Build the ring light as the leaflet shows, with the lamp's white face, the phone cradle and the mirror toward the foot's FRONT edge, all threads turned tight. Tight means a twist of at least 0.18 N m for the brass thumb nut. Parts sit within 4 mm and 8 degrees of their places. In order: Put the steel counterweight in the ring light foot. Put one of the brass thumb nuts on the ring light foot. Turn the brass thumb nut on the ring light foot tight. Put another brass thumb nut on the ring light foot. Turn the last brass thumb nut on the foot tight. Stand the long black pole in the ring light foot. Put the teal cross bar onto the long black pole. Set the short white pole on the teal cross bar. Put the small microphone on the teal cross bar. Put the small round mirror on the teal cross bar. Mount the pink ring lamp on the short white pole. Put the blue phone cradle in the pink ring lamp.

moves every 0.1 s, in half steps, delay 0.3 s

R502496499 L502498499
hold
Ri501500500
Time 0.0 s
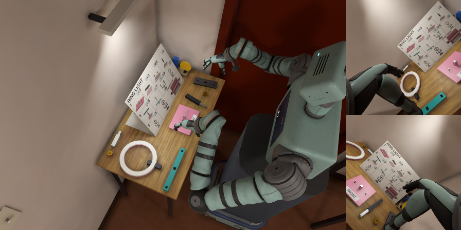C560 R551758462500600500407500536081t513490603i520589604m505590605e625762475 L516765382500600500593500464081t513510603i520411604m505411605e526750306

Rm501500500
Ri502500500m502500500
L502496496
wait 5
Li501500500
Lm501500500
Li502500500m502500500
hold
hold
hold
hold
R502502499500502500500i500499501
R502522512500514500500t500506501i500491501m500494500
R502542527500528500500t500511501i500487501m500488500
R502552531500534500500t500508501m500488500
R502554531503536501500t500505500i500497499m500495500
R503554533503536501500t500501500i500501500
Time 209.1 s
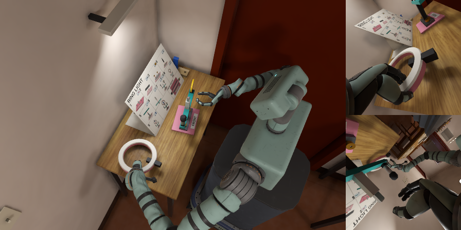C560 R533774433404501526474501404024t513521605i520558606m506557605e649777470 L460825357501600500520500402019t513477604i520446605m505446606e503768275

L529442523510476525500e528520484
Rt500495500 L528442524512476527500
L526442525512476527500
L526444525512476527500
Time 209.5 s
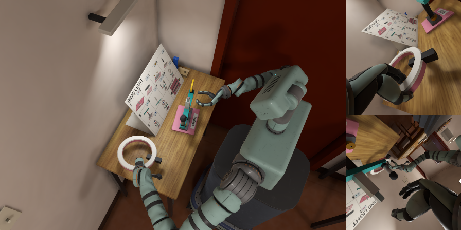C560 R533774433404501526474501404040t513513605i520566606m506566605e649777470 L462819360490599502530505405019t513477604i520446605m505446606e506768272

L527444527512478527500
L530446530513480528500i498512496m500512494
L534446532514484530500
L537446535513488531500
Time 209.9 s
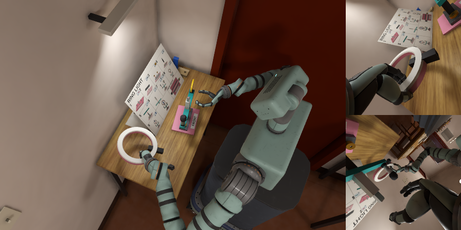C560 R533774433404501526474501404050t513508605i520570606m506571605e649777470 L467807365469595506544520413019t512477604i520446605m505446606e512777272

L538446539512490534500
L540448542515494534500
L541450544515496534500
L541450544514496535500t506479493m498514493
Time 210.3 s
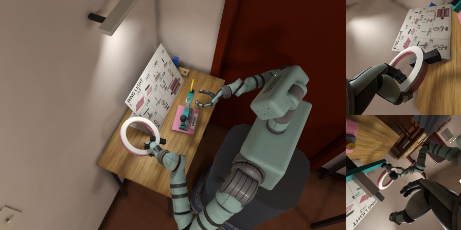C560 R533774433404501526474501404050t513508605i520570606m506571605e649777470 L472797371451587509549536420019t511477604i520447605m506445606e519789281

L541450544514498535500e511522545
L541450544514500535500e503516541
L541450544514498535500t507479493e503512544
L544450547512500537500
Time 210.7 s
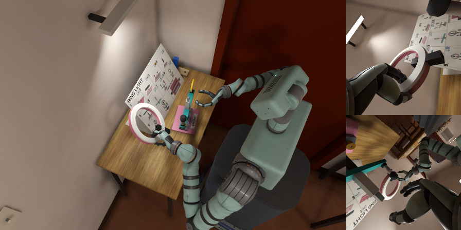C560 R533774434404501526474500404050t513508605i520570606m506571605e649777470 L481784383428568514540557428018t510477604i521447605m506445606e526798292

L547454547508502535500
L548456546504502533500
L551456549501502533500
L553460552496504532500e480494558
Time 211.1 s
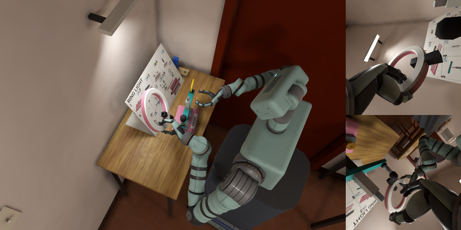C560 R533774434404501526474500404050t513508605i520570606m506571605e649777470 L490773393413545519523572434019t511477604i520447605m505445606e527800302

L556462552490506532500
L556464552487506531500
L560464554483506530500t507478493m500512495
L557476546484506524500e488484554
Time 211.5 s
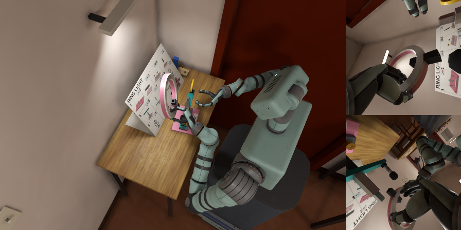C560 R533774434404501526474500404050t513508605i520570606m506571605e649777470 L499765403405525520506575434019t512478604i520447605m505446605e525801315

L544496534487506519500e490488535
L527504520492504512500
L509502505
hold
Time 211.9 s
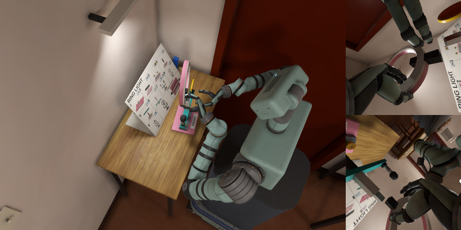C560 R533774434404501526474500404050t513508605i520570606m506571605e649777470 L513757417403504523485565425019t512478604i520448605m506446605e522798328

hold
hold
hold
hold
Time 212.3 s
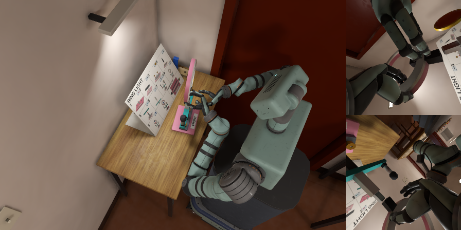C560 R533774434404501526474500404050t513508605i520570606m506571605e649777470 L517758420403500524481560423019t512478604i520448605m506446605e522797330

R499498496 Lt508477492i498510497
hold
R502496496501500502500
hold
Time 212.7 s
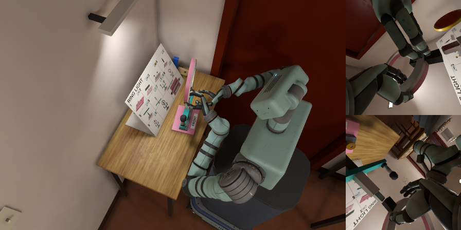C560 R533774434404501526474500404050t513508605i520570606m506571605e649777470 L516758420403500524481560423019t512478604i520448605m506446605e522797330

hold
R500498497
hold
hold
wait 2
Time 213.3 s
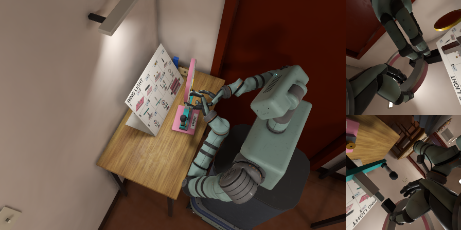C560 R533775433404500526474501404050t513508605i520570606m506571605e649777470 L516758420403500524481561423019t513478604i521448605m506446605e522797330

R481496503500498500500t500503500i500499500m500498500 L501496494502502499500
R462496508t500504500
R461496509500498500500t501515498i499494499m499493499 L499498498500502497500
R467496507500496500500t500502500i500500499m500499500 L499496498500502497500
R473496505t500511498i500494499m500494499 L500496497502504499500
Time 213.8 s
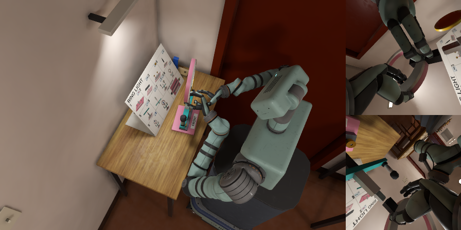C560 R530774434403500525475501403049t513509605i520570606m506570605e647777471 L517758419403501525480561423019t513478604i521448605m506446605e522797330

R477496504t499494500i501501500m500501500 L502496496
R487496500 L502496496502502499500
hold
Rt500496501
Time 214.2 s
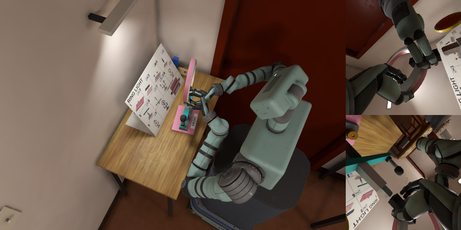C560 R523774436403500524476500403038t513516604i520567605m505567605e639776475 L516758420404502527480561423019t513478604i521448605m506446605e521797329

hold
R500496497t500503500i500497500m500498500
Rt500506500i500495500m500496500
hold
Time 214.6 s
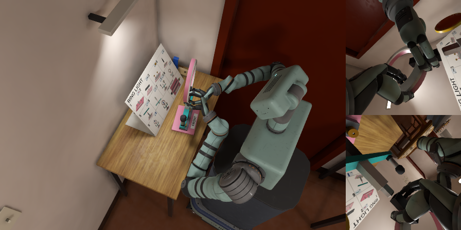C560 R521774437403500524476500403043t512511604i520567605m505567605e637776476 L516758420404502528479561423019t514478604i521448605m506446605e521797329

Rt500505500i500495500m500496500
Rt500504500i500495500m500496500
Rt500504500m500496500
Rt500504500i500496500m500496500
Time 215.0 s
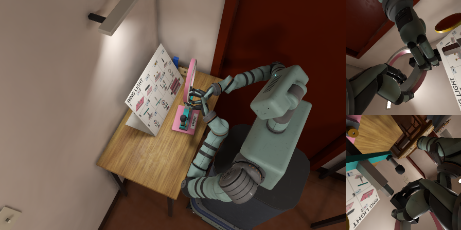C560 R521774437403500524476500403035t512516604i520563605m505564605e637776476 L516758420404502528479561423019t514478604i521448605m506446605e521797329

Rt500504500i500496500m500496500
Rt500504500i500496500m500496500
Rt500504500i500495500m500496500
Rt500504500i499500500m500496500
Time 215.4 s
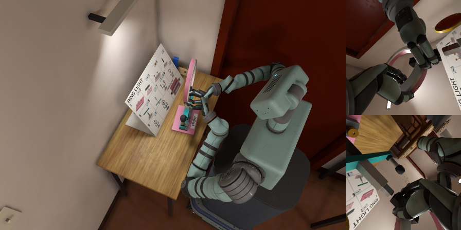C560 R521774437403500524476500403026t513520604i520558605m505559605e637776476 L516758420404502528479561423019t514478604i521448605m506446605e521797329

Rt500499500m500496500
Rt500504499i499497499m500499500
Rt501512496i499492498m500496498
Rt502521493i499489497m500492496
Rt503523492i499489497m500490496
Ri499489497
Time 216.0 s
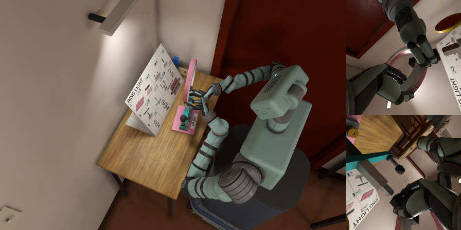C560 R521774437403500524476500403020t512523605i520555605m505555605e637776476 L516758420404502528479561423019t514478604i521448605m506447605e521797329

Rt502521492
Ri498488496
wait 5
Lt504477492m499510495
hold
R502500499500498500500 L502498496
R502504499 L503504497502498499500
R502506499502498499500 L502506499
R502504499 L502502499502498499500
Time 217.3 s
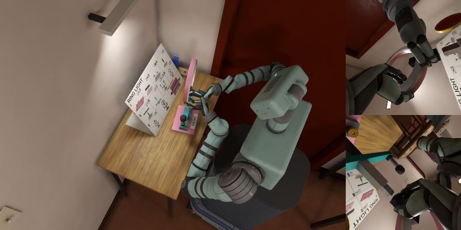C560 R521774437403500524476500403017t513525604i520554605m506555605e637776476 L516758420404502528479561423019t514478604i521448605m506447605e521797329

R500502497 L500502497
R500502497 L501502494
R502504496 L502502496500500500500
R502504496 L500504497
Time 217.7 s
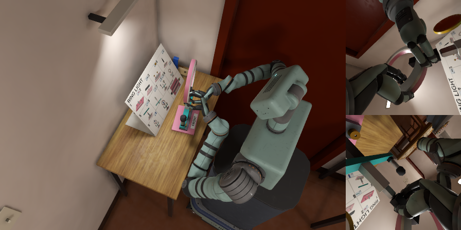C560 R522776437402500522478501402016t513525604i520554605m506555605e637774477 L516759420404503527481561423019t514478604i520448605m506447605e522798329

R502508499 L500506497
R500512497 L502510496
R500516497 L502514496
R500518497 L500516497
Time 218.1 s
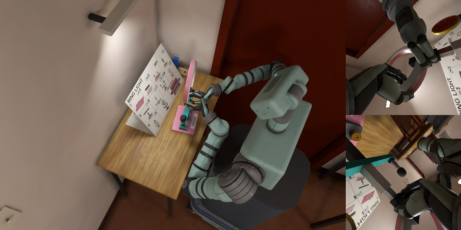C560 R522777437402500522478501402016t513525604i520554605m506555605e637775477 L516761420404503526481561423019t514478604i520448605m506447605e523798329

R502518499 L500516497
R502516499 L500516497
R500512497 L500512497
hold
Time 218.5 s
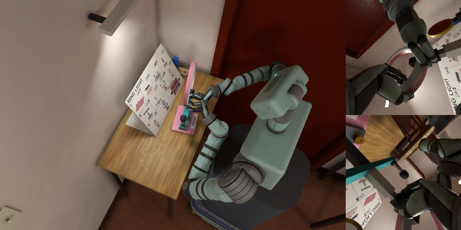C560 R521781437402500522478501402016t513525604i520554605m506555605e637776476 L516764420404503527481561423019t514478604i520448605m506447605e523799327

hold
hold
R502500499t503517494i499491497m499492496 L500498497500500500500t504481494i498508497m499508497
Rt501506498i500496499m500497499 Lt502493498i499503499m500503499
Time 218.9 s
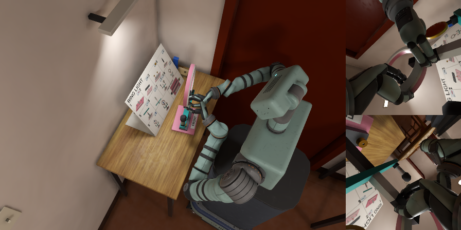C560 R521784437402500522478501402017t512525604i519554605m506554605e637776475 L516767420404503526481561423019t513478604i520448605m506447605e524799326

Rt500499500i500501500m500501500 Lt500501500i500499500m500499500
Rt500499500 Lt500501500m500499500
Rt501499500i500502500m500502500 Lt500502500i500498500m500498500
R500496497500500500500t501498500i500502500m500502500 Lt500502500i500498500m500498500
R500496497t501494500i500505500m500505500 Lt500505500i500494500m500495500
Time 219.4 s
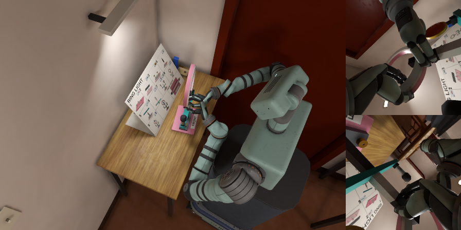C560 R522784437402500522478501402018t512524604i520555605m506555605e637776475 L516768420404503526481561423021t513479604i520447605m506446605e524799326

Rt500489500i500511500m500510500 Lt500509500i500488500m500490500
Rt500488500i500512500m500511500 Lt500510500i500487500m500488500
Lt500507500
Ri500504500
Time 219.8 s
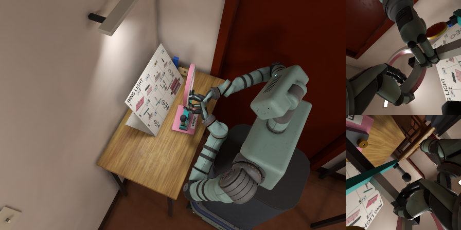C560 R521784437402501522478500402024t512522604i520558605m506558605e637776475 L516768420404503526481561423026t513482604i520444606m506443605e524799326

Lt500501500
hold
hold
hold
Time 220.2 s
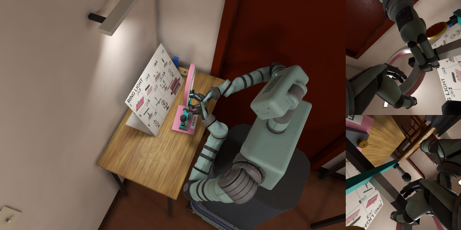C560 R522784437402500522478501402046t512510604i520569605m506569605e637776475 L516767420404503526481561423047t513491604i520431606m506431605e524799326

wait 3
R505496496 L503498497
R525496492 L516496494e503500503
R548496489 L534496488e511504504
R561490501496504498500 L551496483
R560480523492508496500 L558494483
R547468550486512493500 L538496486
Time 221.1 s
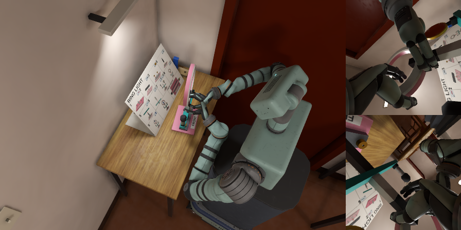C560 R524784436402501522478501402047t512510604i520569605m506569605e639776475 L518768420404503526481561423048t513491604i520431606m506431605e524799326

R529460575482516491500 L512498493
R517462582480518491500 L500498497
R511466579478520489500
R509470576478520489500
